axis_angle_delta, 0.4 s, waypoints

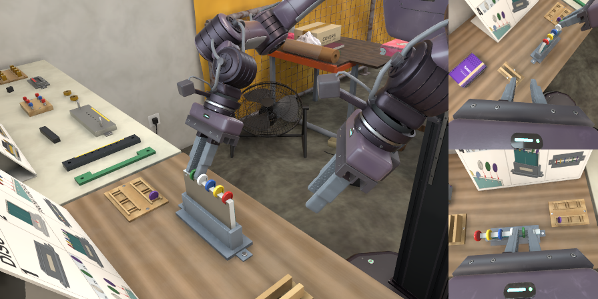R 607 -141 988, 53 6 -85, 12 -99 0, 18. L 546 123 1059, 36 -39 -84, -74 -68 0, 30. Base. Camera 870 437 1402, -43 -75 -51, -84 53 -7

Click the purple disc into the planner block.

right position: 1.3 -2.8 1.8; rotation: 0.76 -0.18 0.62 0.1
left position: 0.0 0.0 0.0; rotation: 0.13 -0.99 0.08 0.1
base: 0.0 0.0 0.0
